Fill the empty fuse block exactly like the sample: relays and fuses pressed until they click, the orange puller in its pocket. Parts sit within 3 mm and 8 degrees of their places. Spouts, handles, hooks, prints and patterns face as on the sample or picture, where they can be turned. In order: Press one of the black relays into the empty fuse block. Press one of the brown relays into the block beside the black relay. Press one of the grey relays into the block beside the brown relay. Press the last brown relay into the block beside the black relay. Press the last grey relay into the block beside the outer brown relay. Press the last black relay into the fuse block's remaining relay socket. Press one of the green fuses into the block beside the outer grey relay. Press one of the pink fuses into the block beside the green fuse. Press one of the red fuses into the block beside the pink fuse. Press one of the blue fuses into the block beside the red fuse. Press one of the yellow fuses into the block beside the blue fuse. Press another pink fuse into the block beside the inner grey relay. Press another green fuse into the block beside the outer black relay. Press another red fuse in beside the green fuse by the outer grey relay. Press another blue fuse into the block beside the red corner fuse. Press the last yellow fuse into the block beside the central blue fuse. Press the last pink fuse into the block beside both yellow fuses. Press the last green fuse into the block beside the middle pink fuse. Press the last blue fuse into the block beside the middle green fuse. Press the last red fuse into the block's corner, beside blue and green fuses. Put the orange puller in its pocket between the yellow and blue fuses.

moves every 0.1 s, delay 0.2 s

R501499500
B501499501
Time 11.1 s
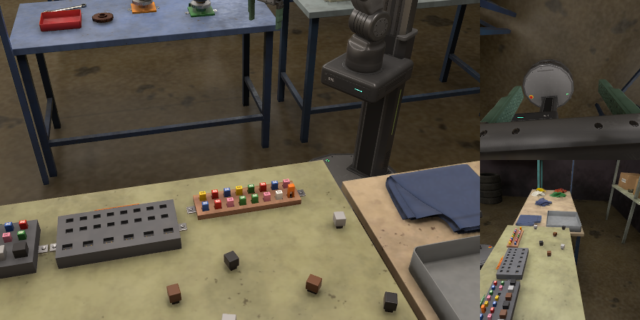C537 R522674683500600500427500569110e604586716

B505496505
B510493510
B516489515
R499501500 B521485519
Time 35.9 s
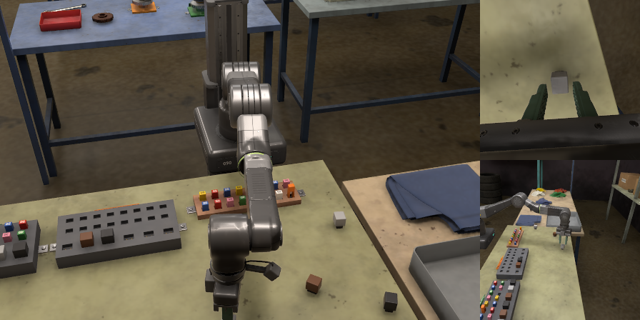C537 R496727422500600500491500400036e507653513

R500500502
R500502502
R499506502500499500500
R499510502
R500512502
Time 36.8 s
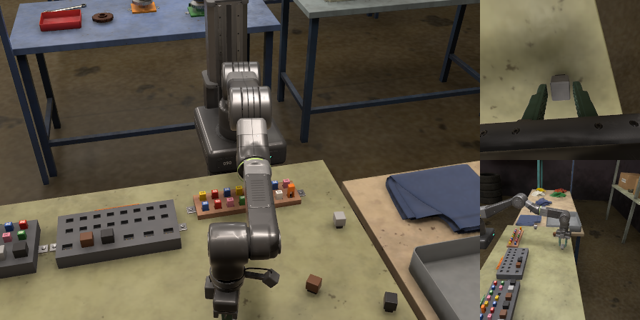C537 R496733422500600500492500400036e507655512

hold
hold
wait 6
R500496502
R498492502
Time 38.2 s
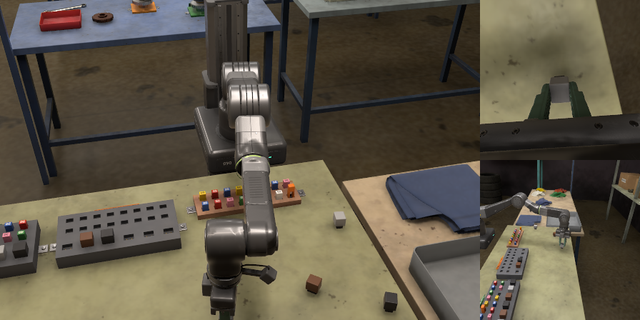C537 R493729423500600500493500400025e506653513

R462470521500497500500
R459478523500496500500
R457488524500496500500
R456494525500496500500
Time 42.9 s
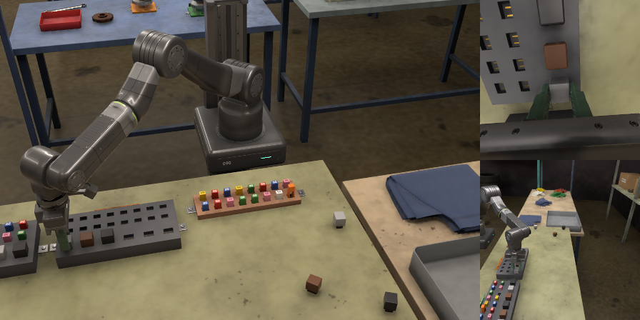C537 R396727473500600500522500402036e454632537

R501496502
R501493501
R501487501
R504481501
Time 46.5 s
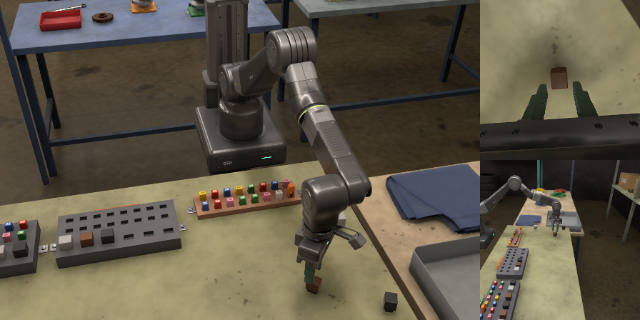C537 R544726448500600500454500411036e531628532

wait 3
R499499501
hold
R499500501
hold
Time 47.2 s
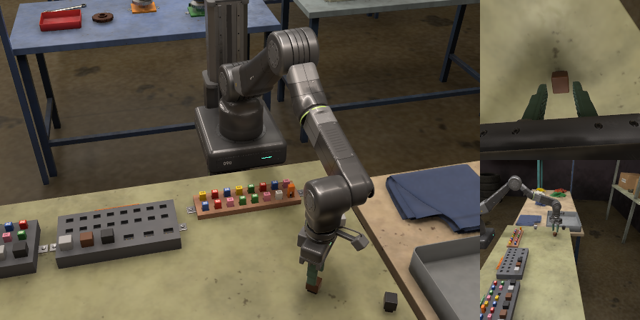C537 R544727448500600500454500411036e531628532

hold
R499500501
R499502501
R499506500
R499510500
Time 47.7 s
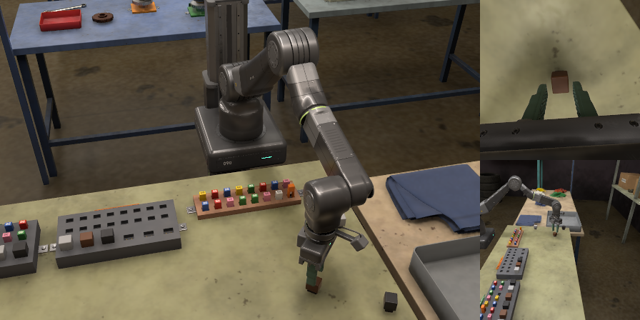C537 R544727448500600500454500411036e531628532

R500511501
R500510501500500500464
R500507501
R499504501
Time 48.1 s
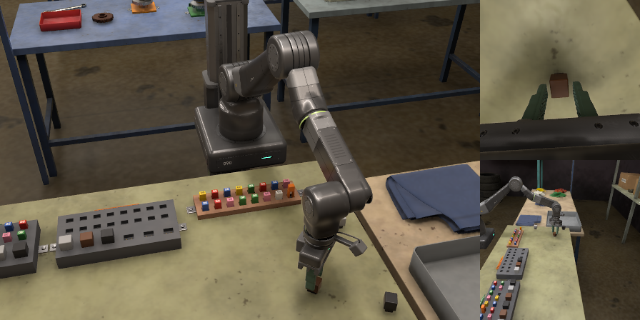C537 R544732448500600500454500411036e532630530

R499501501
hold
hold
hold
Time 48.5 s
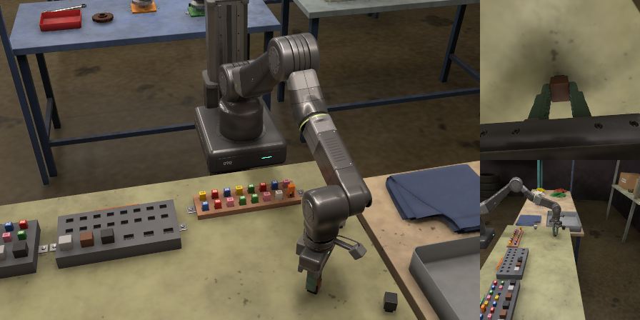C537 R544733448500600500454500411025e532631530

hold
R499499501
R499495501
R495485502
R489475504500498500500
R478470508500496499500
R467471511500494499500
R456479515500492500500
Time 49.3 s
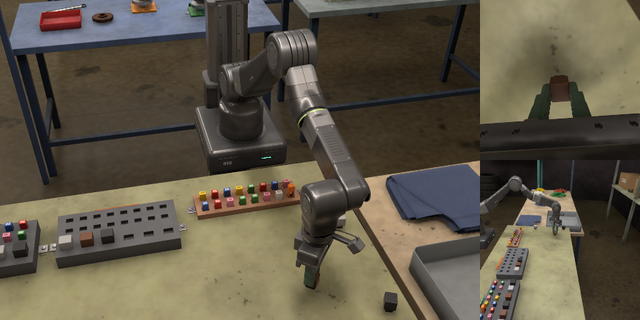C537 R541728449500600500455500411025e530628532

R449488517500491501500
R446495517500490500500
R446498517500490500500
R446499517500490500500
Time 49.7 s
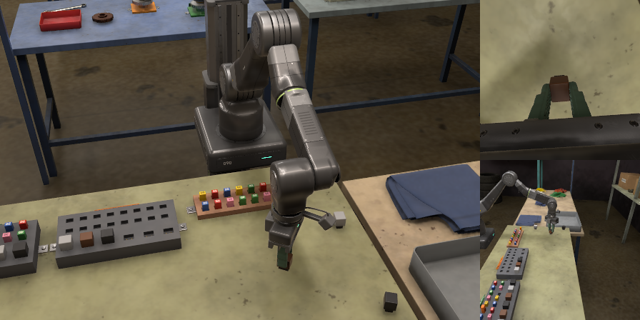C537 R524719454500600500465500406025e520618537

R446499518500490501500
R446499518500490501500
R446499518500491500500
R446499517500491500500
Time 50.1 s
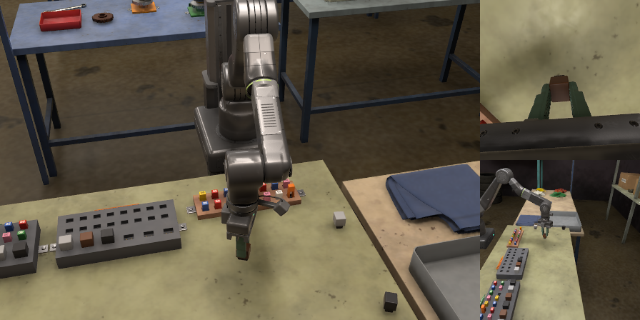C537 R497719462500600500482500402025e506611542

R446499517500490501500
R447499517500490501500
R447499517500490500500
R447499518500490500500
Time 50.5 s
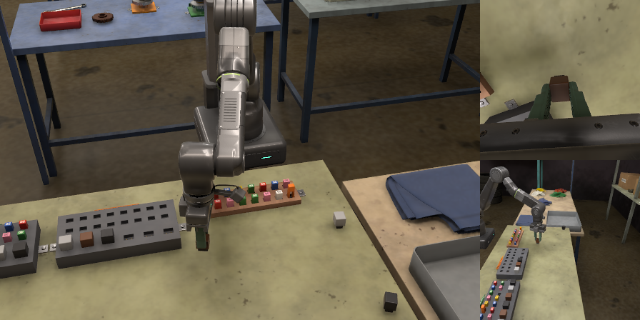C537 R477719468500600500494500400025e497609544

R447499518500490500500
R448500517500491501500
R450503516500491501500
R458506514500492500500
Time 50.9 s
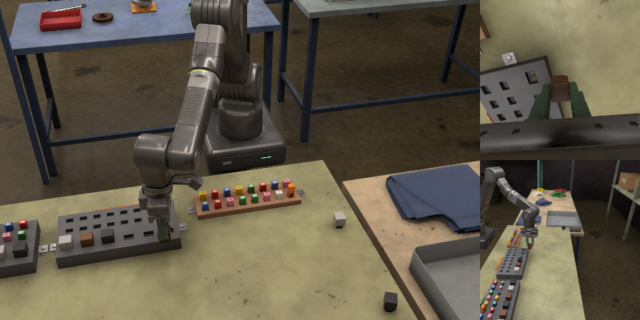C537 R453719475501600500510500400025e486609546

R468507511500494500500
R481505507
R491502504500498501500
hold
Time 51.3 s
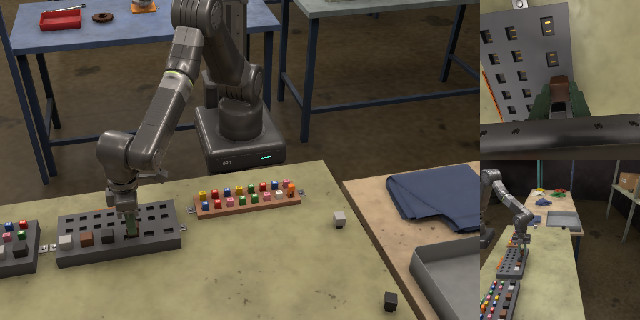C537 R435721481501600500521500402025e476611546

R500499502
hold
hold
R501499501
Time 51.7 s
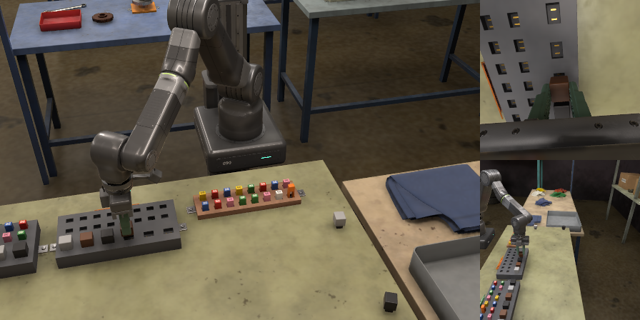C537 R432722482500600500523500403025e475612546

hold
R502499501
R503499501
R502499501
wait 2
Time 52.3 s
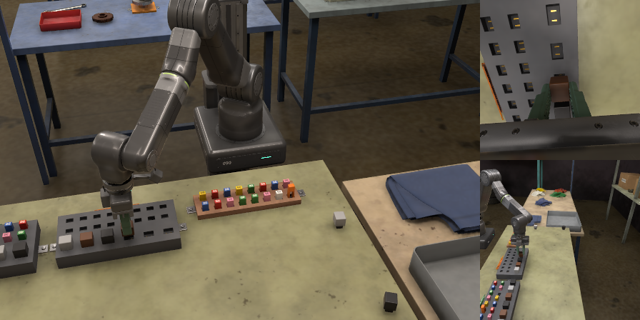C537 R433722482500600500523500403025e475612546

R501500501
R501502501
R501505501
R501508501
R501510501
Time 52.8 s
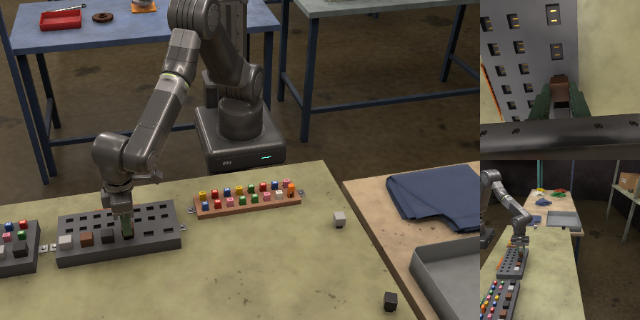C537 R433723482500600500523500403025e475612546

R501513501
R501515501
R501518501
R502516501
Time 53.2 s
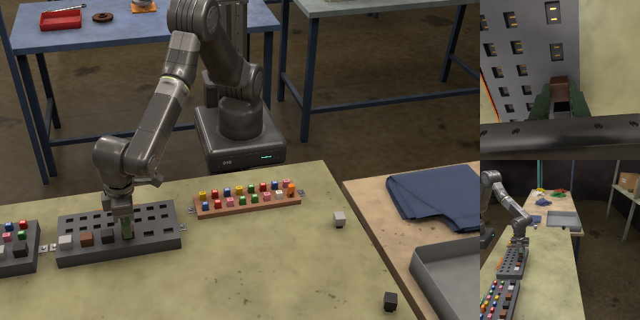C537 R432726482500600500523500403026e475614544

R502517501
hold
hold
R501511501
R501506501
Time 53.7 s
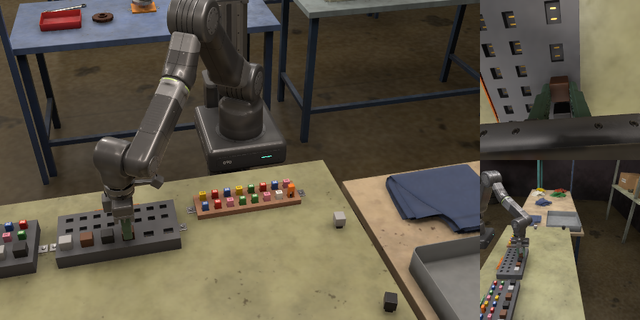C537 R432726482499600500523500403025e475614544

R501503501
R502501501500500499511
R502500501
hold
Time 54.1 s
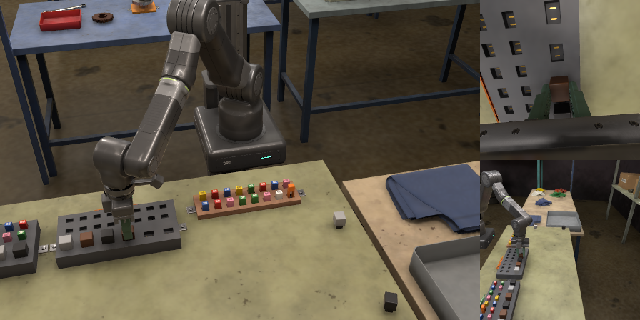C537 R432726482500600500523500403025e475613544

R501500501
hold
R501496501
R501493501
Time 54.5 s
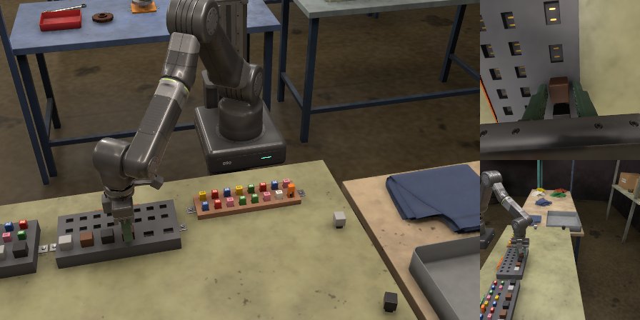C537 R433727482500600500523500403036e475614544

R502489501
R504485502
R512486503500497500500
R522489505500493500500
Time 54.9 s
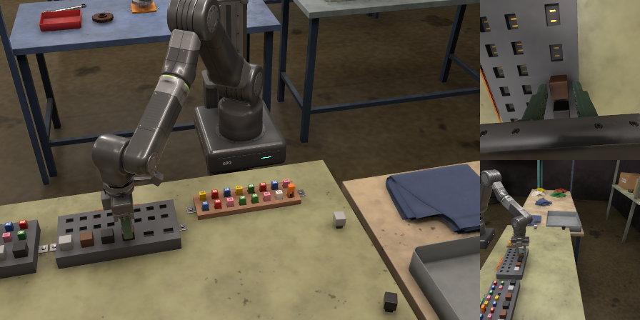C537 R433722482500600500523500403036e476612546

R536494506500489500500
R547498508500485500500
R554499509500483500500
R556499510500483500500
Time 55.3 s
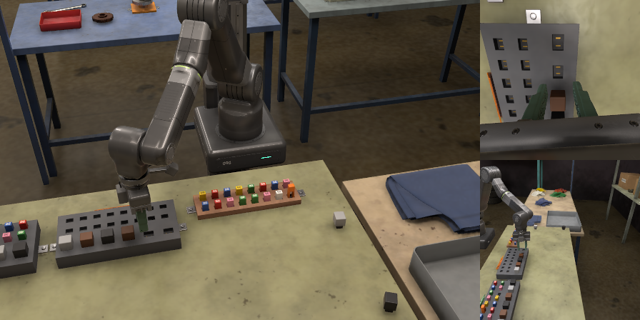C537 R447720484500600500538500407036e483606550

R556499510500483500500
R556499509500483500500
R556499509500482499500
R557500510500482499500
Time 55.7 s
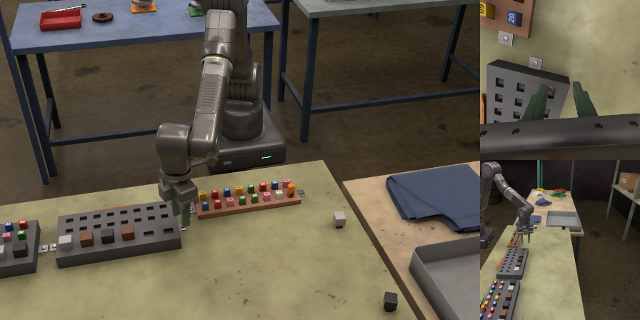C537 R468719487500600500557500418036e492602554

R557499510500483500500
R556499510500483500500
R556499509500482499500
R556500509500482499500
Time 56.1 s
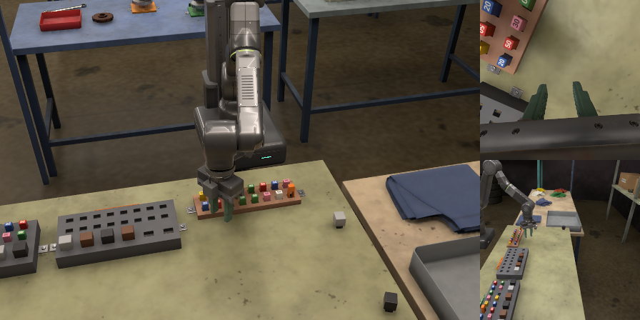C537 R493720491499600500577501436036e504599558

R556500509500483499500
R556499509500483499500
R556499510500483500500
R556499510500483500500
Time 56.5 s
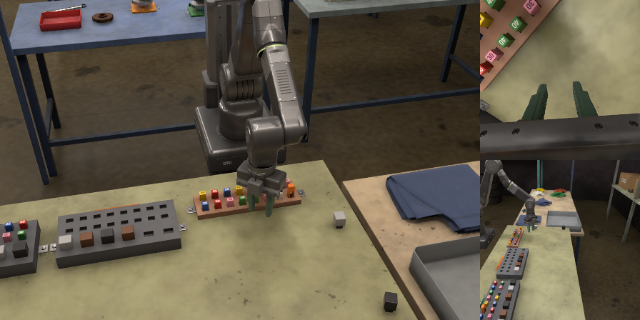C537 R520720495500600500592500461036e517598563

R556500509500482499500
R555501509500482499500
R554506509500483499500
R552510509500484499500
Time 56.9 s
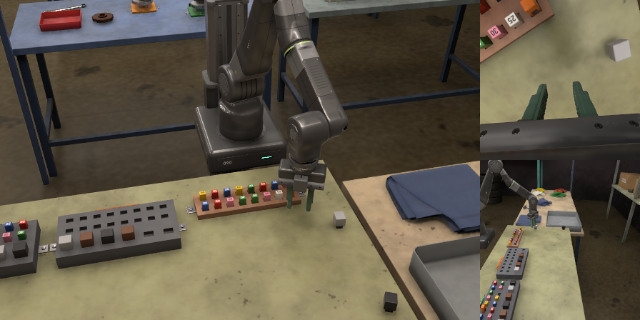C537 R542720498500600500599500484036e525598565

R544513507500486499500
R533514506500489500500
R520510504500494500500
R509505502500497499500
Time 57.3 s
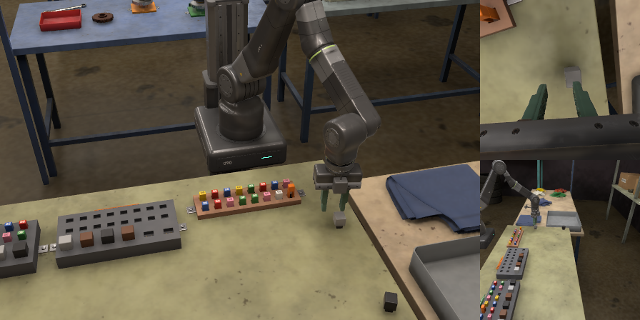C537 R562724501500600500600500506036e536602564

R502502501
hold
R499499501
hold
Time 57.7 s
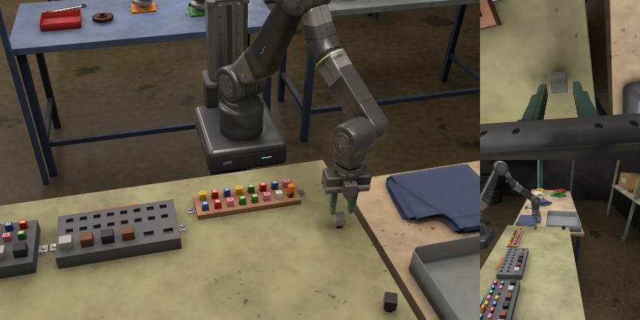C537 R567727502500600500599500511036e540604563

hold
hold
R498499500
R497499500
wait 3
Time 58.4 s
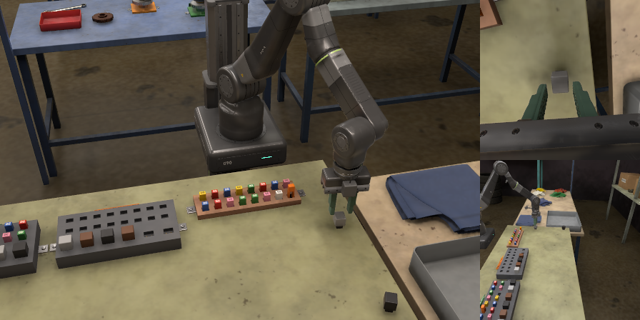C537 R566727502500600501599500511036e540604563

R499501501500501500500
R499503501
R500507501500502500500
R500510501
R499511501
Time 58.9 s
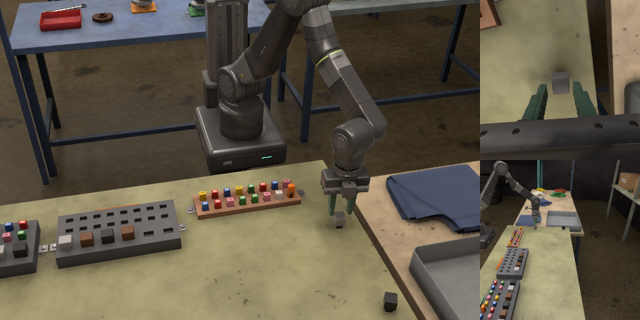C537 R566729502500600501600500509036e541605563

R499511501499501500464
R499508501
R499504501500500500500
R499501500
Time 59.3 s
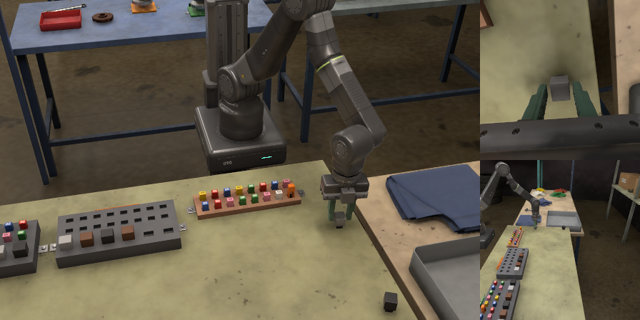C537 R566733502500600500600500508036e542606561

hold
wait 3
R499498500
R498494500
R492485500500502500500
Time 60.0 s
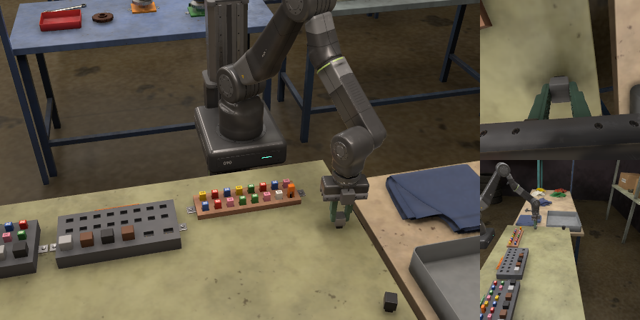C537 R566733502500600500600500508026e542607560

R484476499500505500500
R471473497500510500500
R460475495500513500500
R451483494500516500500
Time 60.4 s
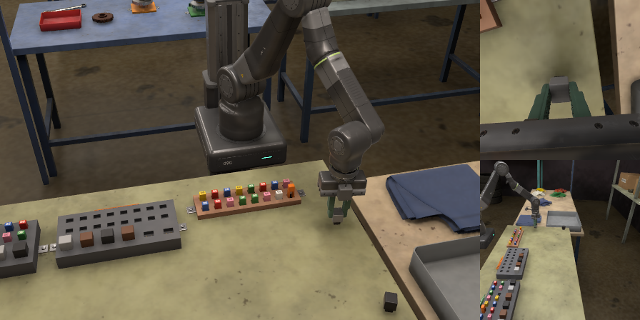C537 R563728502500600500600500504026e539604563

R447491494500518500500
R446497494500518500500
R446499493500518500500
R445499493500518501500
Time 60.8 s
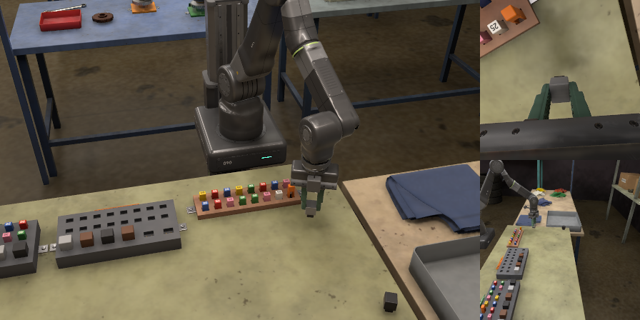C537 R544721499500600501598500481026e527599565

R445499494500518501500
R446499494500518501500
R446499494499518501500
R446499493499518501500
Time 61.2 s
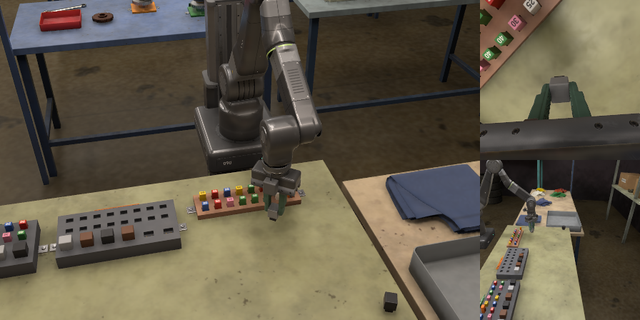C537 R517720495501600501588500453026e514598562

R446499493500518500500
R446500493500518500500
R447500494500518501500
R447499494500518501500
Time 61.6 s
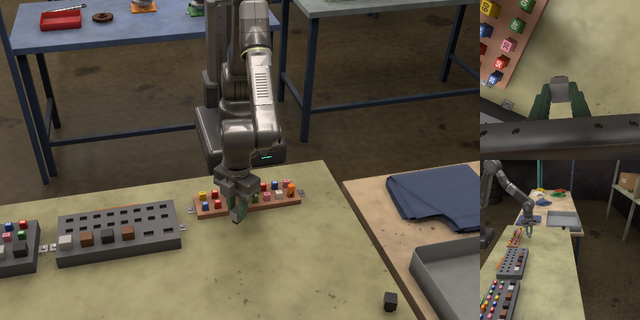C537 R497720492501600500574500433026e507599559

R447499494500518500500
R446499493500518500500
R447499493500518501500
R449500494500517501500
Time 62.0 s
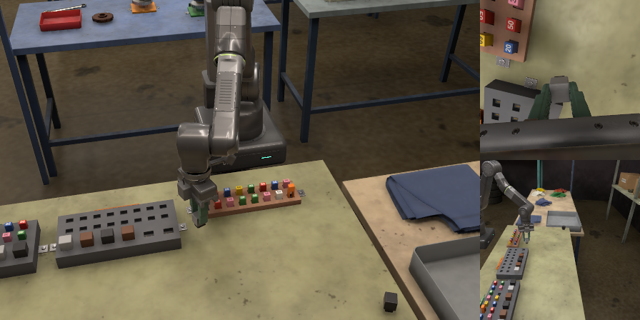C537 R471721488501600500551500414026e493602554

R454500494499515501500
R465502496500512500500
R476504498500509500500
R488503499
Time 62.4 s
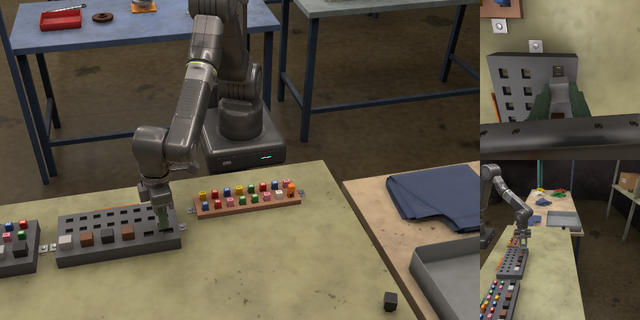C537 R451721486501600500531500405026e485605551

R496501501500502501500
hold
hold
hold
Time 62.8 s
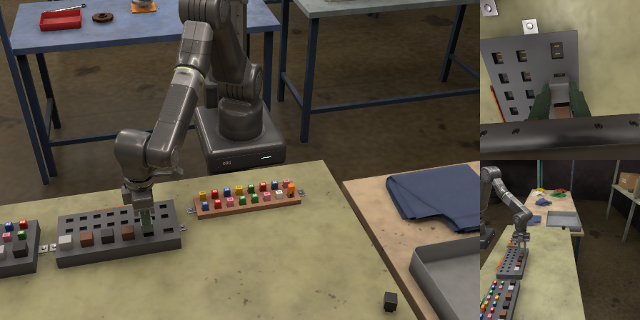C537 R444723485500600500522500402026e481608549

hold
hold
R502499501
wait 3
R501500502
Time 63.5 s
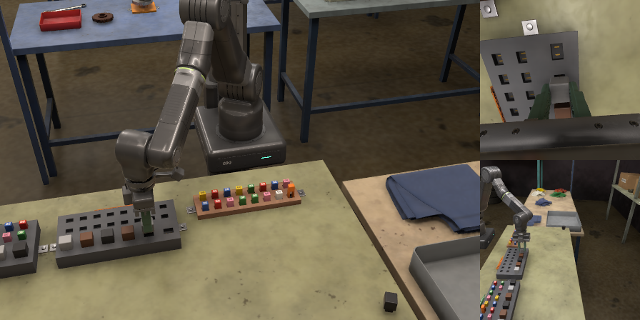C537 R445723485500600500522500402026e482608549

R501501501499499500500
R501505501
R501508501500500500500
R501510501
R501513502
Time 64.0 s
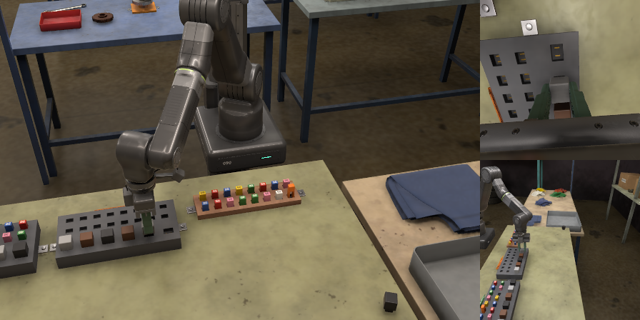C537 R445724485500600500523500403026e481608548

R501515502
R501518501
R501516501
R500500500500500500500
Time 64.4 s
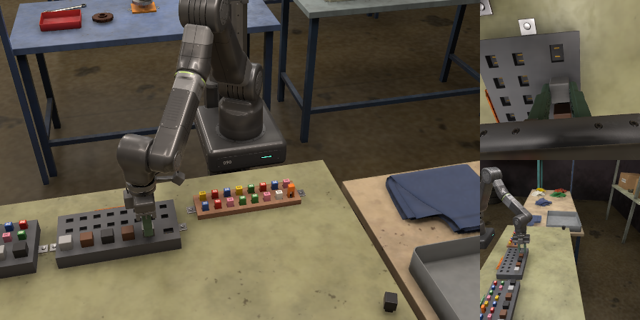C537 R445726485500600499523499403026e481609547

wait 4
R500500500500500500511
hold
hold
hold
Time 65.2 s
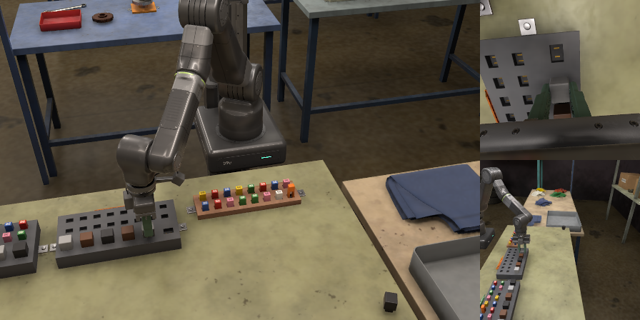C537 R445726485500600500523500403026e481609547

hold
hold
R501498501
R501496501
